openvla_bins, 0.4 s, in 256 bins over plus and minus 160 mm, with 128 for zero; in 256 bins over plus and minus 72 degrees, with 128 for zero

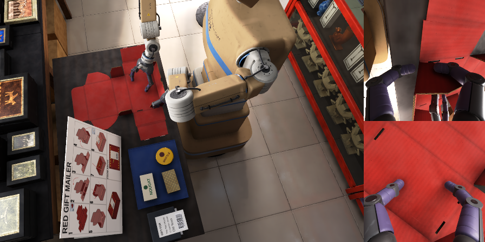R -213 -185 1347, -34 68 65, -77 -60 21, 76, tips 0 -46 146, 0 46 146. L -98 -75 1301, -42 32 85, -84 22 -50, 30, tips 0 24 130, 0 -23 131. Base. Camera 1191, 4 -39 -92

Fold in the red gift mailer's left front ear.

128 128 128 128 128 128 156 128 128 128 128 128 128 124 109 137 104 146 175 61 128 128 128 128 128 128 128 128 128
